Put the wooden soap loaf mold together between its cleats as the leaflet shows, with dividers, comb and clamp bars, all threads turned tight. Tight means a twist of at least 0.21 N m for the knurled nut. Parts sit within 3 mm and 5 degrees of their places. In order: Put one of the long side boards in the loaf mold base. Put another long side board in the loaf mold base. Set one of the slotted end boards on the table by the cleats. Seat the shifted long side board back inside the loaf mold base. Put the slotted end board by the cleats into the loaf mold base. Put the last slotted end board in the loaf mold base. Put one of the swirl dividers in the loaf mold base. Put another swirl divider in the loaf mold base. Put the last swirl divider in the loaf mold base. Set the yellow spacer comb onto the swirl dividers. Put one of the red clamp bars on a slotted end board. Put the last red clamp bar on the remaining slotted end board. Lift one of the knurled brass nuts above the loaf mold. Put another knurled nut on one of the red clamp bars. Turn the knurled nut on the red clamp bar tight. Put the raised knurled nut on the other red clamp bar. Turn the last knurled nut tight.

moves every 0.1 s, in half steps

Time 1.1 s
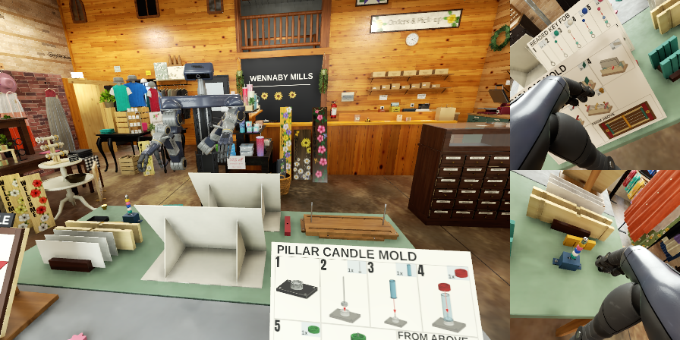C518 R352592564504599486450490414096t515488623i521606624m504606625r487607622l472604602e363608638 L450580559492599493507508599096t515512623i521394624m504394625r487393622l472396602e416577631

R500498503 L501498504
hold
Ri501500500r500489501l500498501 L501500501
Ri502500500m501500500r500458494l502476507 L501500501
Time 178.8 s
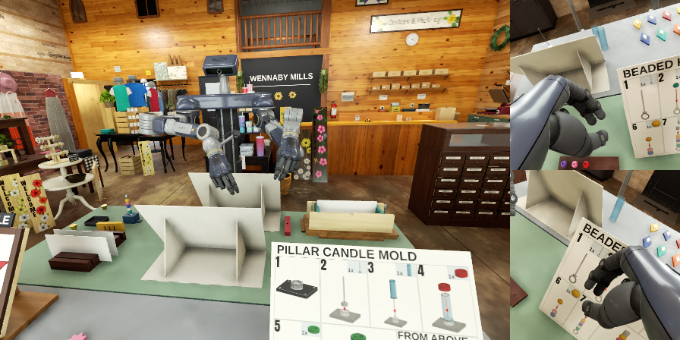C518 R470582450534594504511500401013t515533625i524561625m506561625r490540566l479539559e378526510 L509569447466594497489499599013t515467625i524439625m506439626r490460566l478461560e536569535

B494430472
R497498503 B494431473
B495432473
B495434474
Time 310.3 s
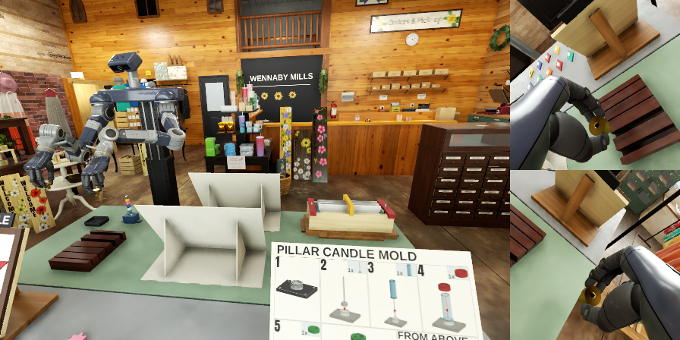C518 R271581486500600498498498400020t515528624i524563626m506563625r490542557l478542551e244571577 L331588475498600499511502599020t515472624i524437625m507436625r490458556l478458551e392551555

R497404476500516500500
R498422483500512500500
R498444489500508500500
R499470496
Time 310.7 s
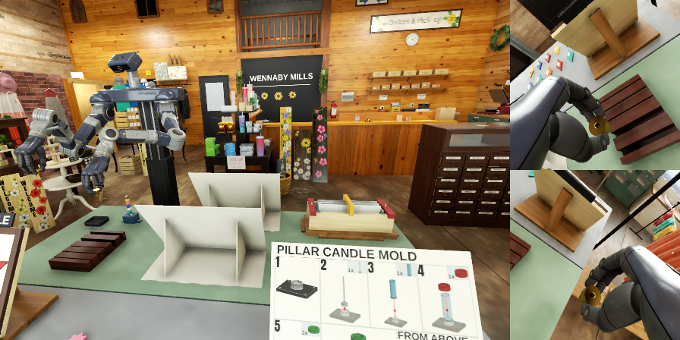C518 R270567482500600498490498401020t515528624i524563626m506563625r490542557l478542551e246561568 L331588475498600499511501599020t515472624i524437625m507436625r490458556l478458551e392551555

R499490501499502501500
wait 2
R500498503
hold
B500501500
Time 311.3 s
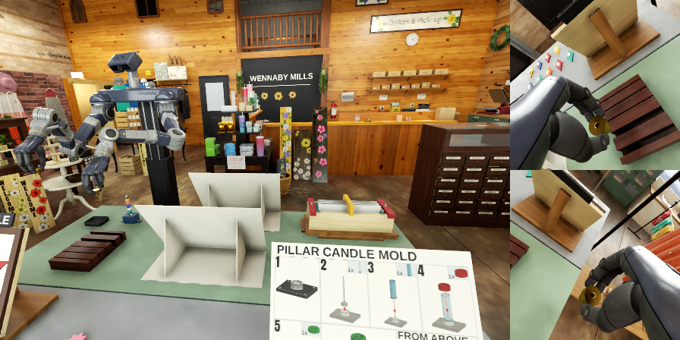C518 R270566482500600498489498401020t515528624i524563626m506563625r490542557l478542551e246560567 L331588475498600499511501599020t515472624i524437625m507436625r490458556l478458551e392551555

B500503500
B499507500
B499511500
B498515500
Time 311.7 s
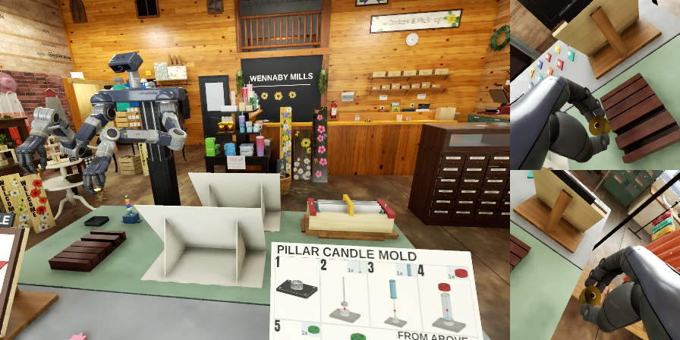C518 R272566482500600498489498401020t515528624i524563626m506563625r490542557l478542551e249560567 L333588475499600499511501599020t515472624i524437625m507436625r490458556l478458551e395551555

R506496503500500500500 B498518500
B498522499
R503498503t500509498r500501499 B498526499
B497529499
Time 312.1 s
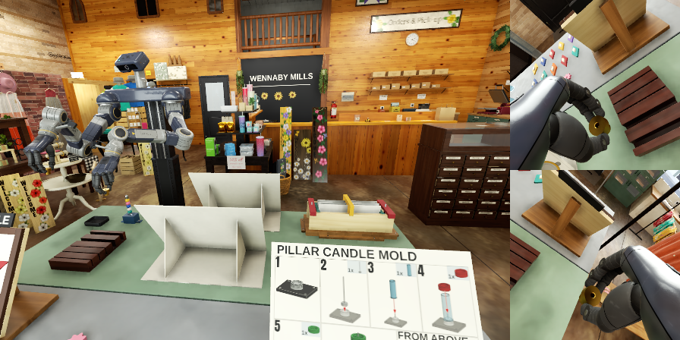C518 R282566482500600498489498401020t515528624i524563626m506563625r490542556l478542551e258560567 L342588474499600499511502599020t515472624i524437625m507436625r490458556l478458551e404551554

B496532500
B496535500
B496539499
B495542499
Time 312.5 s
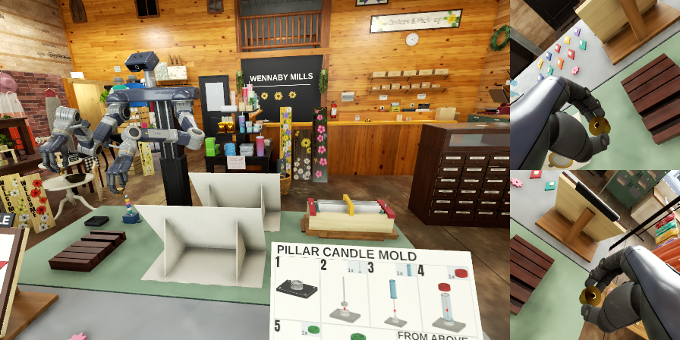C518 R297566482500600498488498401020t514528624i524563626m506563625r490543556l478542551e274560567 L357588474499600499511502599020t515472624i524437625m507436625r490458556l478458551e420551554

B495544499
B495547499
B495550499
B494553499
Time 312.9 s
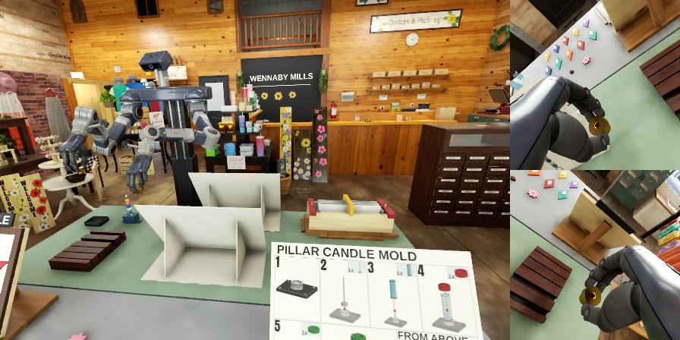C518 R317566481500600498488498401020t514528624i524563626m506563625r490543556l478542551e294560567 L378588474498600499512501599020t515472624i524437625m507436625r490458556l478458551e440551554

B494555499
Rt502509498 B494557499
B494559500
B493561499
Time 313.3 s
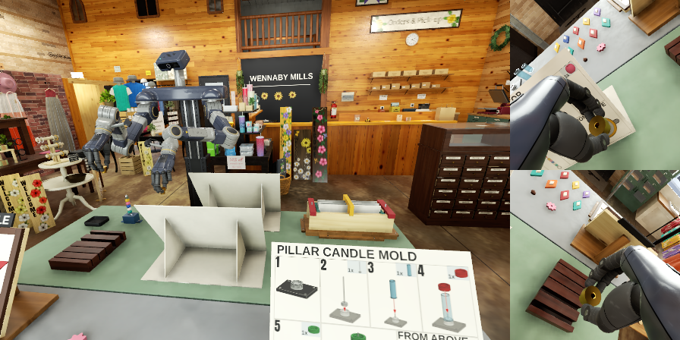C518 R339566481500600498488498401020t514528624i524563626m506563625r490543556l478542551e319560567 L399588474498600499512502599020t515472624i524437625m507436625r490458556l478458551e465551553

B493563499
B493565499
B493566499
B493566499
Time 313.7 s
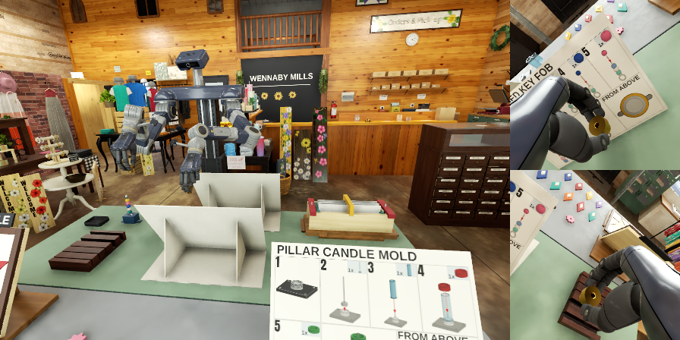C518 R371566481500600498488498401020t515528624i524563626m506563625r490543556l478542551e348560567 L431588473498600499512502599020t515472624i524437625m507436625r490458556l478458551e493551552

B493567499
B493569499
B493569499
B492569499
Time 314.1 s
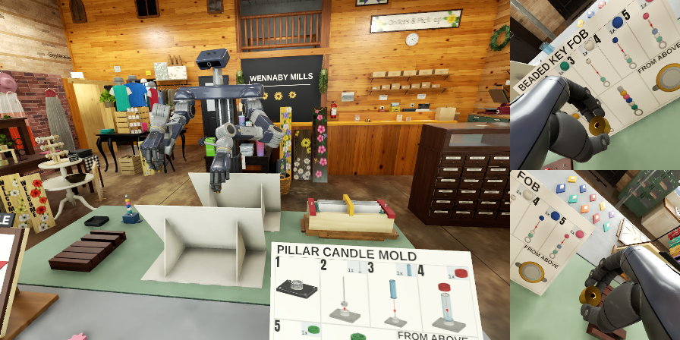C518 R400566480500600498487498401020t515528624i524563626m506563625r490543556l478542551e378560566 L461588472498600499513501599020t515472624i524437625m507436625r490458556l478458551e523551551

B492569498
B493570498
B493569499
B492569499
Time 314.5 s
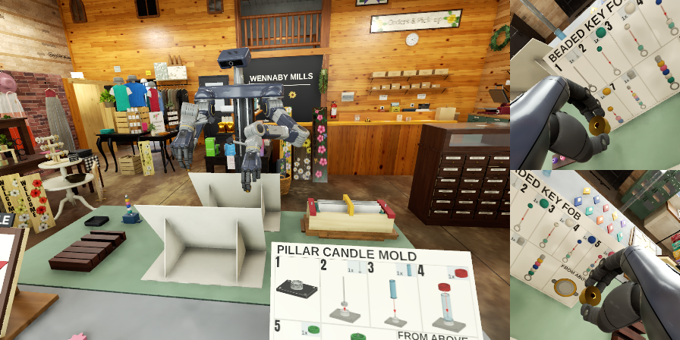C518 R431566480500600498487498401020t515528624i524563626m506563625r490543556l478542551e408560566 L491588472498600499513502599020t515472624i524437625m507436625r490458556l478458551e554551550

B493568499
B493567499
B493566499
B493565499
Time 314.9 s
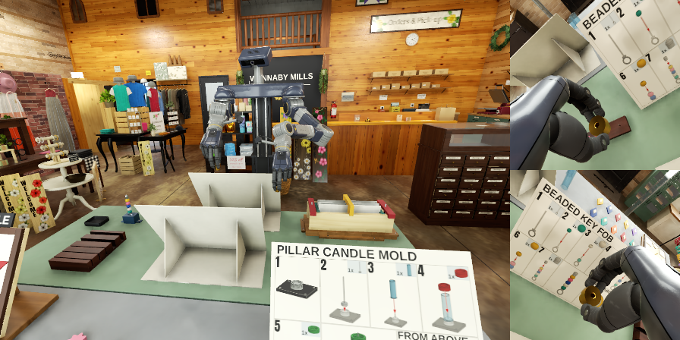C518 R460566479500600498486498401020t515528624i524563626m506563625r490543556l478542551e438560565 L520588470498600499513501599020t515472624i524437625m507436625r490458556l478458551e584551549

B493563499
Lt501492498i500504499m499504499r500499500 B493561499
B494560499
B494558499
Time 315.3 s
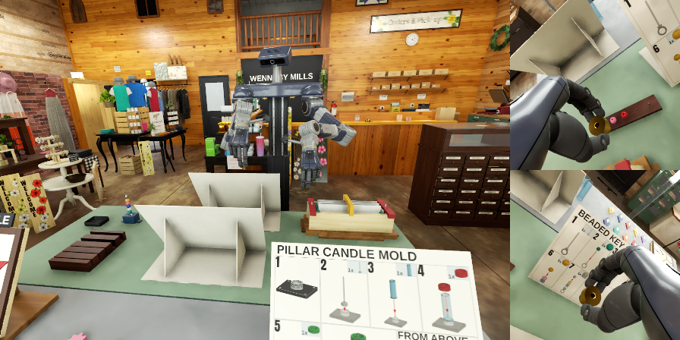C518 R487566478500600498486498401020t515528624i524563626m506563625r490543556l478542551e465560564 L547588470498600499514502599020t516472624i524437625m506436625r490457556l478458551e611551548

B494556499
B494554499
B495551499
B495548499
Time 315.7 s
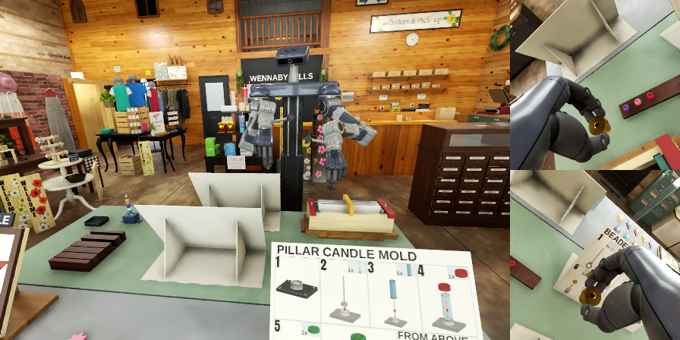C518 R511566477500600498486498401020t515528624i524563626m506563625r490543556l478542551e489560564 L571588469498600499514502599020t516472624i524437625m506436625r490457556l478458551e635551547

B495546499
B495543499
B496539499
B496536500
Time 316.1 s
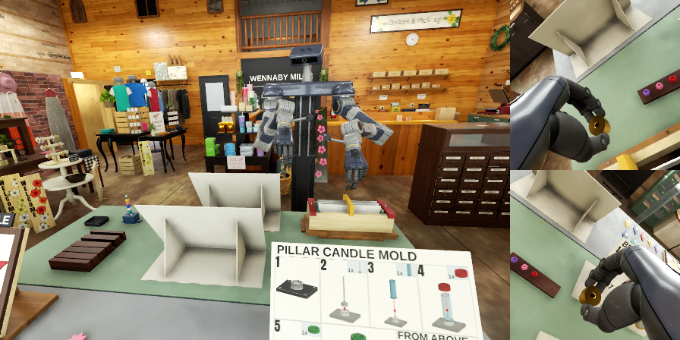C518 R530566477500600498486498401020t515528624i524563626m506563625r490543556l478542551e508560563 L590588468498600499514502599020t516472624i524437625m506436625r490457556l478458551e653551546

B496534500
B497530499
B497526499
B497523500
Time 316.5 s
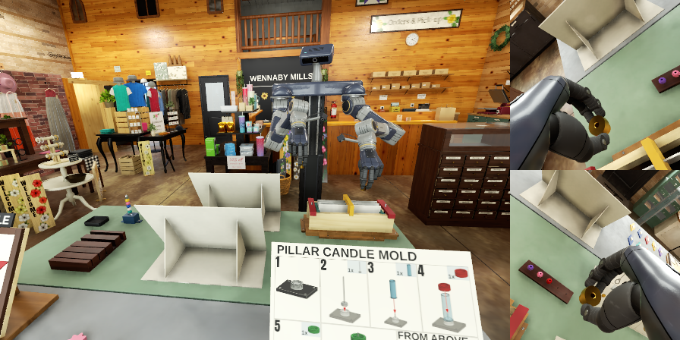C518 R543566476500600498485498401020t515528624i524563626m506563625r490543556l478542551e521560563 L603588467498600499514502599020t516472624i524437625m506436625r490457556l478458551e667551545

B498520500
B499516500
B499512500
B499509500
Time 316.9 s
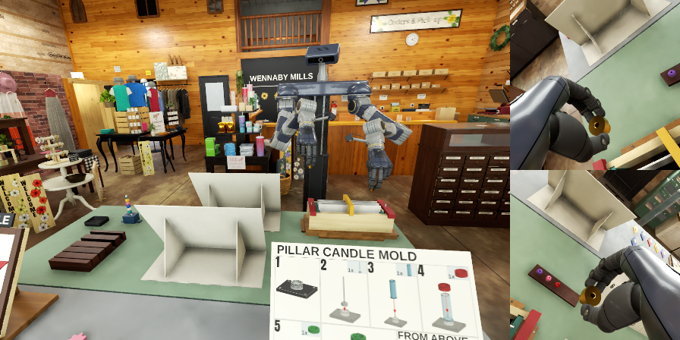C518 R551566476500600498485498401020t515528624i524563626m506563625r490543556l478542551e529560562 L611588467498600499514501599020t516472624i524437625m506436625r490457556l478458551e674551545

B499505499
hold
hold
hold
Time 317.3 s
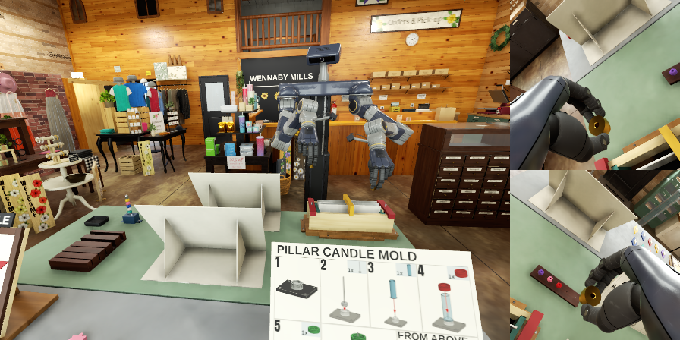C518 R551566476500600498485498401020t515528624i524563626m506563625r490543556l478542551e530560562 L611588467498600499514502599020t516472624i524437625m506436625r490457556l478458551e675551545

hold
hold
R505518512
R509542522
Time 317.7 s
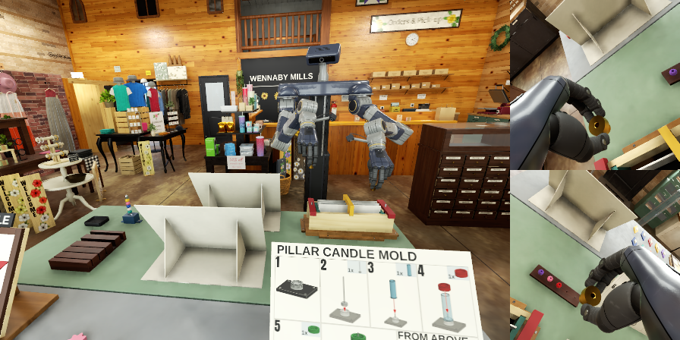C518 R551567477500600498485498401020t515528624i524563626m506563625r490543556l478542551e530561563 L611588467498600499514501599020t516472624i524437625m506436625r490457556l478458551e675551545

R510566532
R511582539500498500500
R514594542501498501500
R517598542501498501500
